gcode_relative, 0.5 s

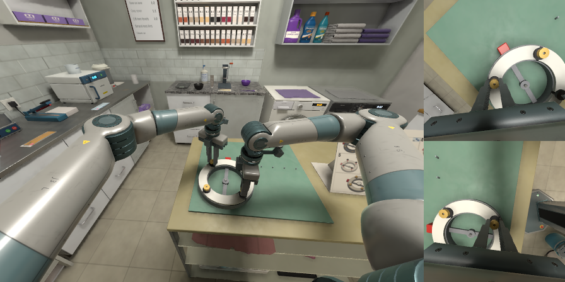R 434 -234 924, 0 0 -100, -92 38 0, 24. L 636 -158 907, 0 0 -100, -76 -65 0, 24. Base. Camera 141 -24 1416, 78 -20 -60, -26 -97 0

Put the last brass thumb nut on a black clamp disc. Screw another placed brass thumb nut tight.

T1 G91 G1 X0.3 Y0.2 Z-5.0 A0.0 B0.0 C0.0 S0.0
T2 G91 G1 X0.0 Y0.0 Z0.0 A0.0 B0.0 C0.0 S14.4
